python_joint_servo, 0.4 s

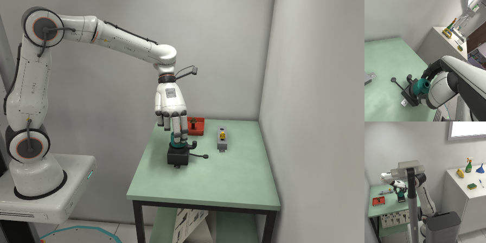R joints -38 13 103 -64 96 94, 521 192 933, 2 1 -100, 27 -96 -1, 47, tips 21 32 176, 34 100 178, 8 100 177, -14 60 80, -31 59 72. Torso joints 417. Camera 637 -698 1465, -10 88 -47, 99 11 -1
arm.servo_j([-0.659, 0.235, 1.797, -1.110, 1.676, 1.647])
arm.gripper.move(0.047)
arm.move_thumb(0.021, 0.032, 0.176)
arm.move_index(0.034, 0.100, 0.178)
arm.move_middle(0.008, 0.100, 0.177)
arm.move_ring(-0.014, 0.060, 0.080)
arm.move_little(-0.031, 0.059, 0.072)
torso.move(0.417)

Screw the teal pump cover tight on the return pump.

arm.servo_j([-0.539, 0.495, 1.425, -1.075, 2.263, 1.921])
arm.gripper.move(0.032)
arm.move_thumb(0.026, 0.065, 0.167)
arm.move_index(0.032, 0.083, 0.174)
arm.move_middle(0.009, 0.087, 0.173)
arm.move_ring(-0.015, 0.061, 0.079)
arm.move_little(-0.030, 0.059, 0.072)
